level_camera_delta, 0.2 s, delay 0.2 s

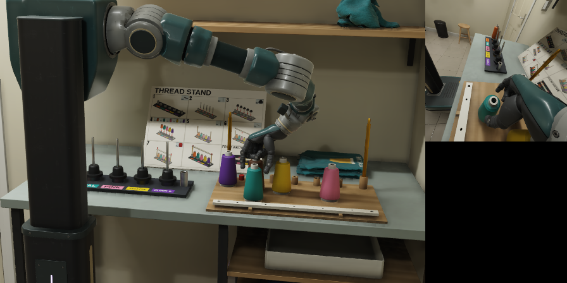R 133 492 1567, -20 94 -29, -85 -1 52, 40, tips 15 9 125, 15 85 126, 6 44 74, -10 41 66, -21 39 60. Base. Camera 602, 1 26 97, 100 -2 0

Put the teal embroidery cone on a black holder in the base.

R500508499500500500493t500504500i500494500m500500500l500500499
